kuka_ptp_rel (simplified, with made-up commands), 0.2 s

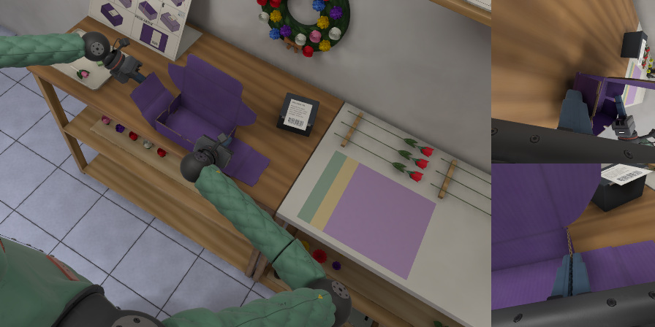R joints 46 34 -77 112 -10 -76 86, 776 -46 865, 89 -1 -45, -4 -100 -6, 2. L joints 60 59 -77 99 105 -41 27, 805 266 904, 27 -68 -68, -3 -72 70, 0. Torso joints 745. Base. Camera 84 -366 1987, 49 17 -85, 47 -88 10

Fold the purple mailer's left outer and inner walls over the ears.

R: PTP_REL {A1 0.26, A2 -0.75, A3 -0.78, A4 -0.80, A5 -0.55, A6 -1.30, A7 -1.65}
R: GRIP(0.4)
L: PTP_REL {A1 3.99, A2 -1.11, A3 -3.45, A4 4.99, A5 -16.02, A6 1.34, A7 15.72}
